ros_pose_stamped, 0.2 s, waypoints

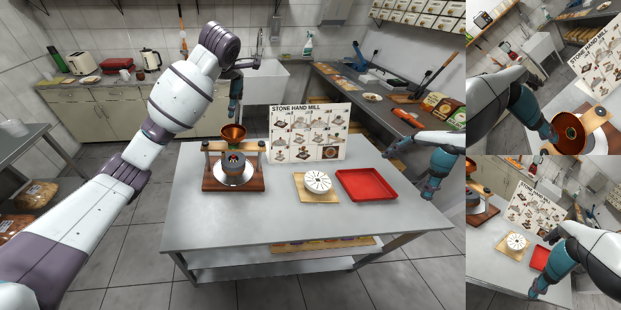R 453 -480 318, 0 0 -100, 100 0 0, 119, tips 21 -14 152, 34 130 154, 9 130 155. L 760 1 358, 1 1 -100, -99 17 -1, 119, tips 21 12 152, 34 -129 154, 9 -129 154. Base. Head 1 44. Camera 132 2 687, 72 1 -69, 1 -100 0
right_pose: {position: {x: 0.4528, y: -0.4803, z: 0.3180}, orientation: {x: 0.707, y: 0.707, z: 0.002, w: 0.000}}
right_gripper: {position: 0.1190}
right_thumb: {thumb_x: 0.0213, thumb_y: -0.0136, thumb_z: 0.1519}
right_index: {index_x: 0.0338, index_y: 0.1297, index_z: 0.1536}
right_middle: {middle_x: 0.0089, middle_y: 0.1302, middle_z: 0.1545}
left_pose: {position: {x: 0.7602, y: 0.0012, z: 0.3581}, orientation: {x: -0.645, y: 0.764, z: -0.001, w: 0.008}}
left_gripper: {position: 0.1190}
left_thumb: {thumb_x: 0.0214, thumb_y: 0.0123, thumb_z: 0.1522}
left_index: {index_x: 0.0339, index_y: -0.1289, index_z: 0.1539}
left_middle: {middle_x: 0.0089, middle_y: -0.1286, middle_z: 0.1545}
base: {forward: 0.0000, left: 0.0000, turn_left: 0.000}
head: {pan: 0.009, tilt: 0.767}

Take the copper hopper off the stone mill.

right_pose: {position: {x: 0.4525, y: -0.4808, z: 0.3183}, orientation: {x: 0.707, y: 0.707, z: 0.000, w: 0.000}}
right_thumb: {thumb_x: 0.0212, thumb_y: -0.0135, thumb_z: 0.1519}
right_index: {index_x: 0.0330, index_y: 0.1295, index_z: 0.1536}
right_middle: {middle_x: 0.0090, middle_y: 0.1302, middle_z: 0.1545}
left_pose: {position: {x: 0.7008, y: 0.0072, z: 0.3149}, orientation: {x: -0.594, y: 0.805, z: 0.000, w: 0.000}}
left_thumb: {thumb_x: 0.0214, thumb_y: 0.0124, thumb_z: 0.1520}
left_index: {index_x: 0.0338, index_y: -0.1285, index_z: 0.1537}
left_middle: {middle_x: 0.0090, middle_y: -0.1280, middle_z: 0.1545}
base: {forward: -0.0007, left: -0.0004, turn_left: 0.000}
